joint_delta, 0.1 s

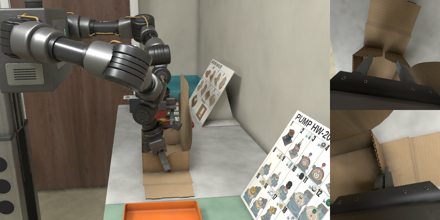R joints 81 36 -114 111 -58 -34 -20, 494 -250 25, 31 -1 -95, -2 -100 0, 2. L joints 92 -4 -114 82 -66 5 87, 500 -6 86, 1 0 -100, 100 0 1, 65. Torso joints 780. Base. Camera 402 -1291 536, 8 96 -28, 100 -9 -2

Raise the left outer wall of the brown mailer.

R497500500498504498497498 L512509510519494506498501 B500500500
